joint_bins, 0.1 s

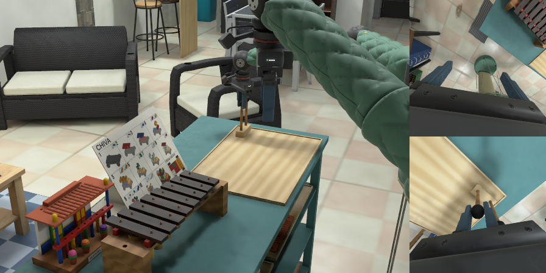R joints 90 83 -107 69 96 -75 -48, 633 -937 164, -1 0 -100, 55 -83 0, 26. L joints 119 62 -85 117 -63 110 -120, 589 316 636, 0 0 -100, 0 -100 0, 110. Torso joints 790. Base. Camera 644 1303 1003, 6 -91 -41, -100 -7 0

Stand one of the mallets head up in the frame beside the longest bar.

130 129 130 129 126 125 128 3 128 128 128 128 128 128 128 255 128 128 128 128
